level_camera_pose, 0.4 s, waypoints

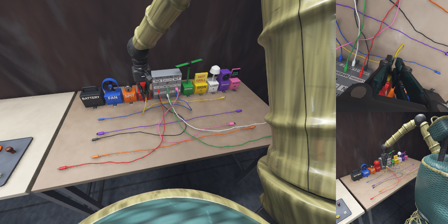R -124 427 581, -1 100 4, -95 0 -31, 11. Base. Head -13 44. Camera 589, 0 70 71, 100 0 0
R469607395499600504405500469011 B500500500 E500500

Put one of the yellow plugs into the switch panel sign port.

R488610402499600504402500480000
